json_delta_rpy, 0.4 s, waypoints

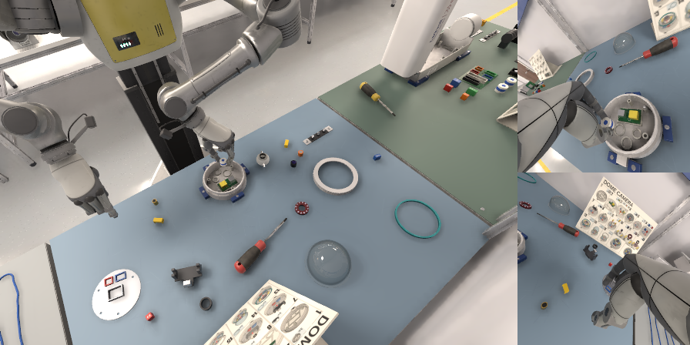R 517 -299 142, 0 0 -100, 100 0 0, 37, tips 13 14 134, 16 87 136, 7 47 80, -11 43 71. L 517 24 75, -1 1 -100, -76 -65 0, 7, tips 16 -34 133, 17 -67 135, 7 -48 68, -11 -46 60. Base. Camera 1014 -154 705, -50 31 -81, 57 82 -4

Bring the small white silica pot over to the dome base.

{"right": {"position": {"x": 0.1, "y": 1.0, "z": 0.1}, "rotation": {"roll": -0.1, "pitch": 0.0, "yaw": 0.0}, "thumb": {"thumb_x": -0.3, "thumb_y": 0.1, "thumb_z": 0.0}, "index": {"index_x": -0.6, "index_y": 0.2, "index_z": 0.0}, "middle": {"middle_x": 0.0, "middle_y": 0.0, "middle_z": -0.5}, "ring": {"ring_x": 0.0, "ring_y": 0.1, "ring_z": 0.0}}, "left": {"position": {"x": 0.0, "y": 0.0, "z": -2.0}, "rotation": {"roll": -0.2, "pitch": -0.1, "yaw": -0.1}, "grip": 0.00, "thumb": {"thumb_x": 0.4, "thumb_y": -11.5, "thumb_z": -3.1}, "index": {"index_x": 2.2, "index_y": 12.3, "index_z": -4.0}, "middle": {"middle_x": -0.1, "middle_y": 0.2, "middle_z": 0.2}, "ring": {"ring_x": 0.1, "ring_y": 1.6, "ring_z": 1.6}}, "base": {"forward": -0.2, "left": -0.3, "turn_left": 0.0}}
